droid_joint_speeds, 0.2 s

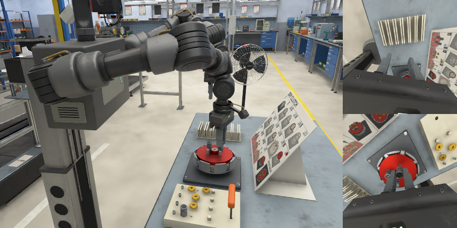R joints 105 0 -115 85 -66 17 21, 537 -27 145, 0 0 -100, -43 -90 0, 20. L joints 119 34 -120 106 -71 19 43, 520 277 222, 0 0 -100, 90 -43 0, 46. Torso joints 816. Base. Camera 493 -869 575, -15 92 -36, 99 15 -2

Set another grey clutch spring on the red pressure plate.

[-0.02, 0.00, -0.01, -0.01, 0.01, -0.02, 0.00, 1.00, 0.00, 0.00, 0.00, 0.00, 0.00, 0.00, 0.00, 0.59, 0.000, 0.000, 0.000, 0.00]
